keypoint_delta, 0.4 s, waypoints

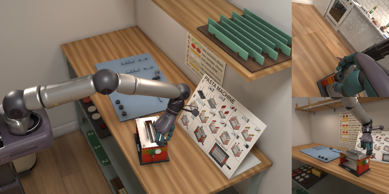R 74 1159 1049, 0 100 0, -69 -1 -72, 30, tips 15 25 124, 24 70 125, 6 70 126, -10 42 57, -22 41 51. Base. Camera 1290, -1 65 76, 100 1 0

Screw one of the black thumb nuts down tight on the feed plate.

R499500502456500516545500481t500497500i500500500m500502499r500498507l500498506 B500500500
